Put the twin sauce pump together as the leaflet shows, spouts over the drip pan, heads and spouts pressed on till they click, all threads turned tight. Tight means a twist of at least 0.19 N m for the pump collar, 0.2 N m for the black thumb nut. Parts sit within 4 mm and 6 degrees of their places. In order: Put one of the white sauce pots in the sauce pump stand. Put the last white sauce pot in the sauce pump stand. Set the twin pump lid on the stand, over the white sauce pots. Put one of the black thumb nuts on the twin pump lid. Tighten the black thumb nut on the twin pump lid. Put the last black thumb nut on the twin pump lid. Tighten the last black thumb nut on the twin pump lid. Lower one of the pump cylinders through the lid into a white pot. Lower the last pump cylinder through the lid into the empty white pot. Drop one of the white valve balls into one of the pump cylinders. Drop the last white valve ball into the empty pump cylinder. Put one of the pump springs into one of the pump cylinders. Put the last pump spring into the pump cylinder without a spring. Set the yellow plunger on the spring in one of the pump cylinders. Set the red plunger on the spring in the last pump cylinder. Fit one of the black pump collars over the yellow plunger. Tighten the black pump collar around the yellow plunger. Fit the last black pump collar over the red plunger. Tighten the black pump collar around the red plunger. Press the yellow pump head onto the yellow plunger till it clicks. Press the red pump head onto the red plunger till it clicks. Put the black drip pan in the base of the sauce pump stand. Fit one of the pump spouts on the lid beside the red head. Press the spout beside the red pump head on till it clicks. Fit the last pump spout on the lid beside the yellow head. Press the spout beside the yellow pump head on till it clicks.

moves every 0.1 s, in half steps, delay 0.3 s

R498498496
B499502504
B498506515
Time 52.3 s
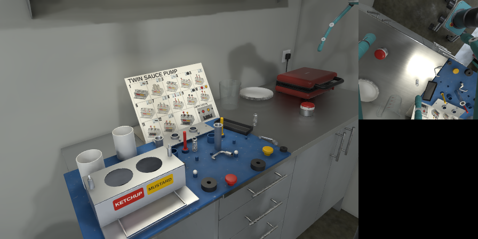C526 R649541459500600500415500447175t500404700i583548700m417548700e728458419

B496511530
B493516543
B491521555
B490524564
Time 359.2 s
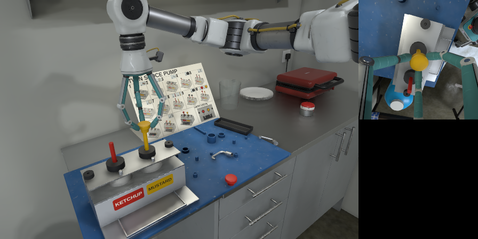C526 R470571392500600500530500405031t500480699i520512699m481512699e543523436

Rt500511497i481490493m517491495
hold
hold
hold
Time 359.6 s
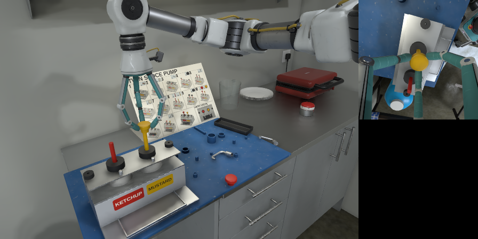C526 R470571392500600500530500405031t500480699i520512699m481511699e543523436

hold
R503492496
hold
R501490497
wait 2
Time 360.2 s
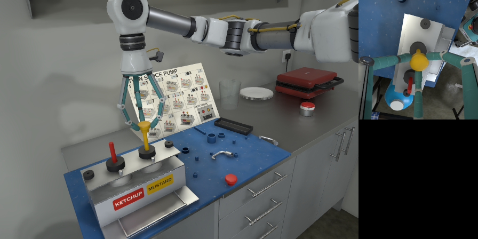C526 R470571392500600500530500405031t500479699i520512699m481512699e543523436

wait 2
R504502498
R502506499
R502510499
R501510497
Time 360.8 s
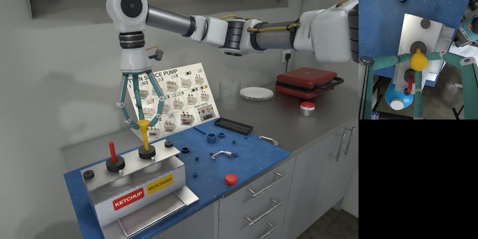C526 R470570392500600500530500405031t500479699i520512699m481512699e543522436

R503496496
hold
hold
hold
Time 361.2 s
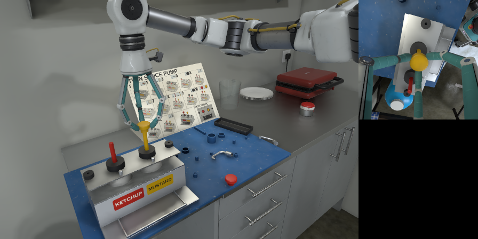C526 R470571392500600500530500405031t500479699i520512699m481512699e543523436

hold
hold
hold
R504492498
hold
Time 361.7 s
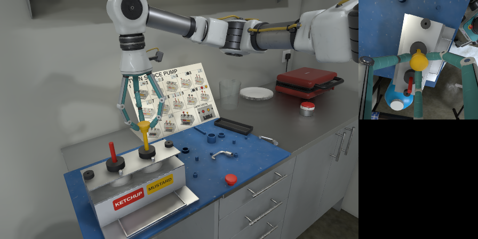C526 R470571392500600500530500405031t500479699i520512699m481512699e543523436

R503490496
hold
hold
hold
hold
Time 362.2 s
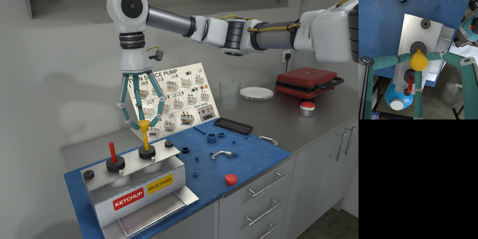C526 R470570392500600500530500405031t500479699i520512699m481512699e543522436

R501502497
R501506497
R501510497
R503510496
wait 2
